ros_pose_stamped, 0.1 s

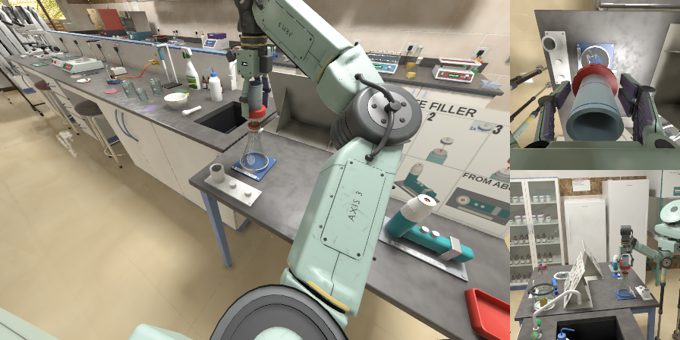R 720 181 235, 0 0 -100, 96 -26 0, 80. Base. Camera 235 25 447, 70 22 -68, 30 -95 0
pose: {position: {x: 0.7196, y: 0.1813, z: 0.2348}, orientation: {x: -0.795, y: -0.607, z: 0.002, w: 0.000}}
gripper: {position: 0.0804}
base: {forward: 0.0000, left: 0.0000, turn_left: 0.000}

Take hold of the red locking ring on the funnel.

pose: {position: {x: 0.7196, y: 0.1814, z: 0.2347}, orientation: {x: -0.795, y: -0.607, z: -0.002, w: -0.001}}
gripper: {position: 0.0665}
base: {forward: 0.0000, left: -0.0001, turn_left: 0.000}
